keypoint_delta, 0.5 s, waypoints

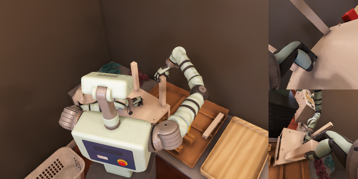R 95 899 1010, -1 100 0, -99 -1 -10, 38, tips 13 12 105, 18 59 106, 4 67 106. L -53 1130 1022, 33 91 26, -71 42 -56, 0, tips 18 -37 68, 14 -43 105, 5 -37 62. Base. Camera 1373, -6 69 72, 100 9 0

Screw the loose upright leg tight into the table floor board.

R501501502476500497525500502t505544482i499471487m500483495 L502509503496500498496501498t500500500i500498499m499500500 B500500500
